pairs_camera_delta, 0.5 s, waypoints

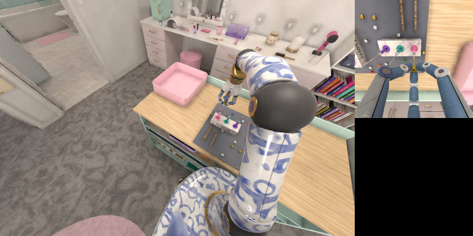R 272 -90 671, 2 55 83, -43 -75 51, 10, tips 0 -12 147, 12 7 147, -12 7 147. Base. Camera 715, 0 -56 -83

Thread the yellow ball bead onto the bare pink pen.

position x=+1 y=+8 z=+11 grip=-10 thumb thumb_x=+0 thumb_y=+5 thumb_z=-2 index index_x=-6 index_y=-3 index_z=-3 middle middle_x=+6 middle_y=-5 middle_z=-4 | base forward=+0 left=+0 turn_left=+0.0
